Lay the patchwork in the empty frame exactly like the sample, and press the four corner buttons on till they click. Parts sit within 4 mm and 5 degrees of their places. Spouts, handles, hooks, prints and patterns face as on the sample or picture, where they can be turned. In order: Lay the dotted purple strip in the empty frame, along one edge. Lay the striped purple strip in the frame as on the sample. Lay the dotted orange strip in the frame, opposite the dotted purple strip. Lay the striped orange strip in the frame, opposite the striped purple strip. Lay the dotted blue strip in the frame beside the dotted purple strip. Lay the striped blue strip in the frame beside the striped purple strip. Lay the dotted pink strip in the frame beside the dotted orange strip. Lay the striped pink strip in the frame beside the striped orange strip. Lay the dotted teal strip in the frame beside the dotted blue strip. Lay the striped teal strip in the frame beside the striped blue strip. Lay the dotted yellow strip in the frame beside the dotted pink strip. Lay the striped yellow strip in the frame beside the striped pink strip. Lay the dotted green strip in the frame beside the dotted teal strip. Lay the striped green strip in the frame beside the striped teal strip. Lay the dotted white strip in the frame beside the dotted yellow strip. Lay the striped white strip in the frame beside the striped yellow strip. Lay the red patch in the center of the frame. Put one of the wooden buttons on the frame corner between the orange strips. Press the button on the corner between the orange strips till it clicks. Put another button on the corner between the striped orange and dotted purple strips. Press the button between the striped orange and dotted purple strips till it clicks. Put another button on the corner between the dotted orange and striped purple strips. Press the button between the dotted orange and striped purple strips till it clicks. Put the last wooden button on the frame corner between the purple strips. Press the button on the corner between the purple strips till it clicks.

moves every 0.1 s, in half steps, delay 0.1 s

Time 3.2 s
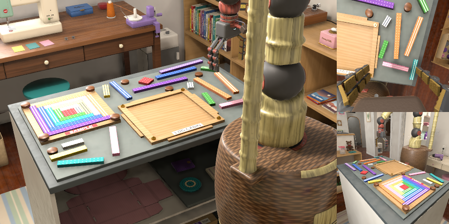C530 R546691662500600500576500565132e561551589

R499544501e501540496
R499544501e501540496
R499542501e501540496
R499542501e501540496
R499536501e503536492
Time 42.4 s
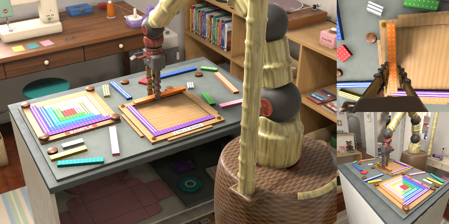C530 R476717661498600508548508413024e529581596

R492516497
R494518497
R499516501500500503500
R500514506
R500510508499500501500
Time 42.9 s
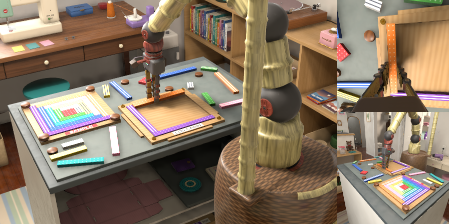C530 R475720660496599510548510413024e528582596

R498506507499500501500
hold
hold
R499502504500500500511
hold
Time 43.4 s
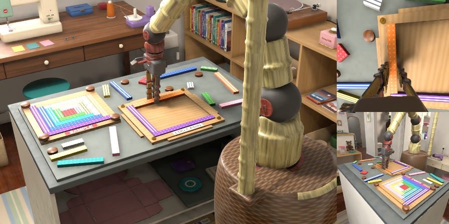C530 R475721661495600509548510413024e528583597

hold
hold
hold
hold
hold
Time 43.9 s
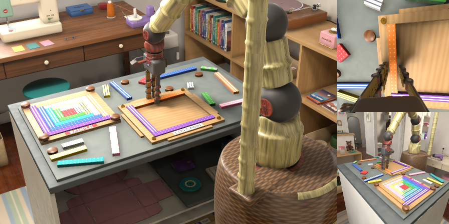C530 R475721661495599509548510413035e528583597

hold
R501500501
R503482503
R508464506500496500500
R521454513500486500500
R539462521497476500500
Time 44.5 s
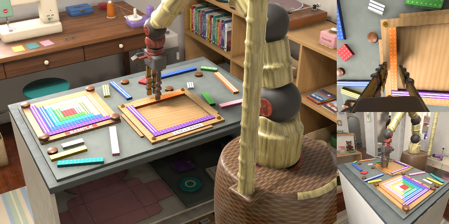C530 R476715662495599509550510414035e530581595

R555478531496468499500
R566494537497462497500
R573504541497460497500
R578504544499460496500
R578504544499460496500
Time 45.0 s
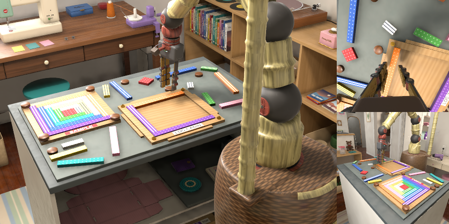C530 R492711670494600505574508433035e538578597

R580504543499458496500
R580504543499458496500
R580504543499460496500
R577502543499460496500
R577502543499460496500
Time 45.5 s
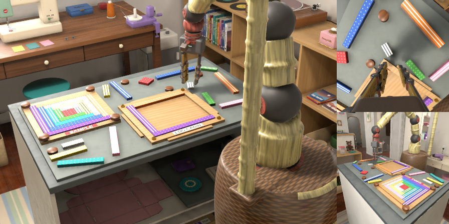C530 R513711681495600501593505464035e547579603

R577504543500460494500
R578504541501460496500
R578502541501460496500
R578502544501460496500
R573510541500458494500
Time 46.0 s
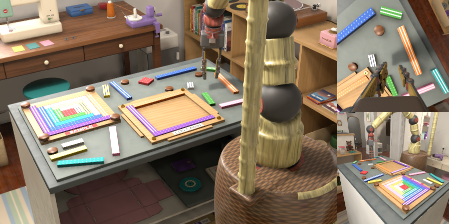C530 R534711691497600500600503500035e554581609

R566514537500460494500
R552522528501464496500
R539530521501470496500
R522532512500482497500
R510528507500492497500
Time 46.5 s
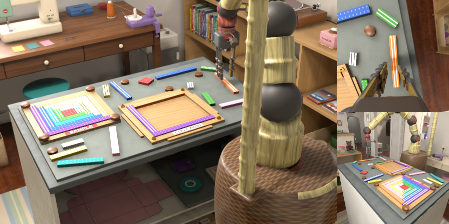C530 R549715699500600499595500531035e560585616

R501516504
hold
hold
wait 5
R497502500
R496502499
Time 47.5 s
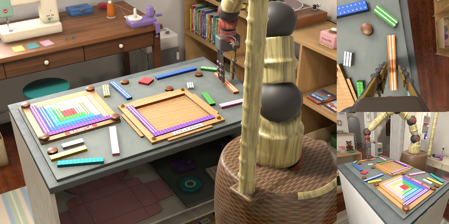C530 R550718699501600500594500533035e560587618

hold
hold
hold
R497512500
R496522499
R496524499
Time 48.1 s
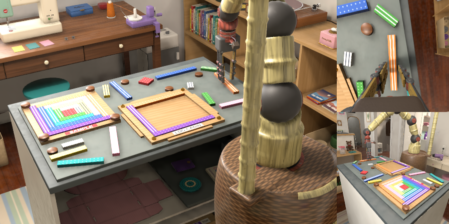C530 R549719699501600500594500533035e560587618

R497520500
hold
hold
hold
hold
R497504500500500500484
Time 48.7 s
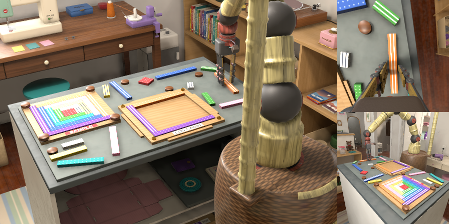C530 R549722699501600500594500533035e560589619

hold
hold
R499502501
hold
hold
hold
